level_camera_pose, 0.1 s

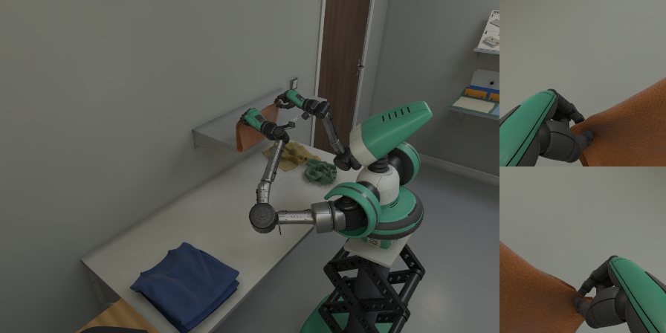R 120 637 1570, -69 54 48, -44 -84 30, 0, tips 16 43 122, 15 61 126, 7 45 62, -10 43 56, -22 42 51. L -34 637 1384, -58 54 61, 38 84 -38, 0, tips 18 -43 122, 17 -61 126, 7 -45 63, -10 -43 56, -22 -42 51. Base. Camera 1170, -1 53 85, 100 2 0
R530659642431554548456416530000t500500500i500500500m500500500r500500500l500500500 L492659596442554561538584462000t500500500i500500500m500500500r500500500l500500500 B500500500

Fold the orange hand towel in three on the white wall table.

R530659643431554548456416531000t502520489i506471487m500500501r499500500 L492659596441554561538584462000t500480490i504528487m500500501r499500500l501500500 B513446500
